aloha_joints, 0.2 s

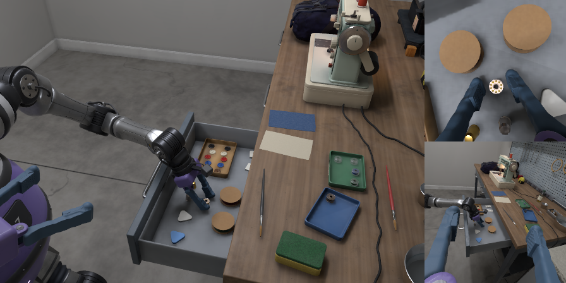R joints 53 29 -11 131 -94 77 10, 398 -87 456, 33 92 -22, 93 -36 -7, 100. L joints 11 43 -18 111 -146 76 23, 504 336 18, 50 -4 -87, -8 -100 0, 33. Torso joints 150. Camera 708 -410 874, -19 75 -64, 97 24 0
[0.194, 0.745, -0.314, 1.935, -2.551, 1.328, 0.404, 0.33, 0.918, 0.503, -0.195, 2.284, -1.646, 1.346, 0.179, 1.00, 0.150]

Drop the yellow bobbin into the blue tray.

[0.194, 0.745, -0.314, 1.935, -2.551, 1.329, 0.404, 0.00, 0.918, 0.503, -0.195, 2.284, -1.646, 1.346, 0.179, 1.00, 0.150]
